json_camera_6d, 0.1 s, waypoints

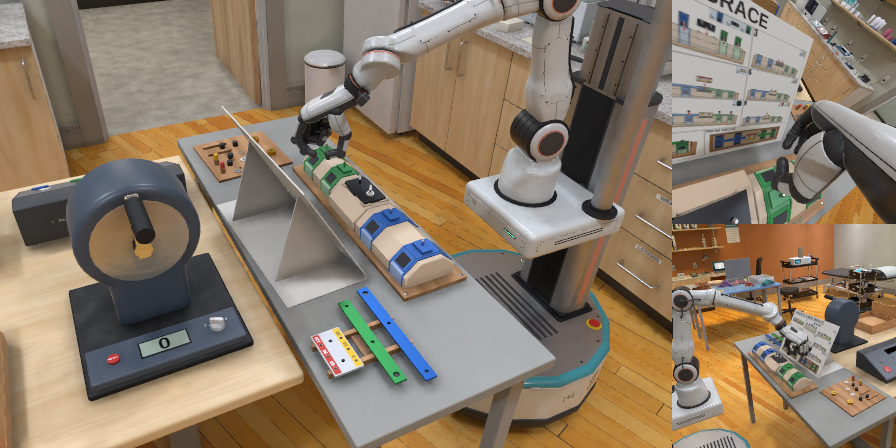R -36 -163 1429, -1 83 56, -97 -15 20, 6, tips 24 47 154, 25 87 157, 9 61 105, -14 57 94, -31 56 85. Base. Camera 825, 2 -81 -59
{"arm": {"position": [-0.036, -0.163, 1.429], "rotation": [-0.250, 0.542, -0.802, -0.968, -0.148, 0.202], "gripper": 0.006, "thumb": [0.024, 0.047, 0.154], "index": [0.025, 0.087, 0.157], "middle": [0.009, 0.061, 0.105], "ring": [-0.014, 0.057, 0.094], "little": [-0.031, 0.056, 0.085]}, "base": [0.000, 0.000, 0.000]}

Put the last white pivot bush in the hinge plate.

{"arm": {"position": [-0.079, -0.183, 1.457], "rotation": [-0.376, 0.525, -0.764, -0.926, -0.231, 0.297], "gripper": 0.007, "thumb": [0.024, 0.048, 0.154], "index": [0.024, 0.087, 0.157], "middle": [0.009, 0.062, 0.105], "ring": [-0.014, 0.057, 0.094], "little": [-0.030, 0.056, 0.085]}, "base": [0.000, -0.001, 0.000]}
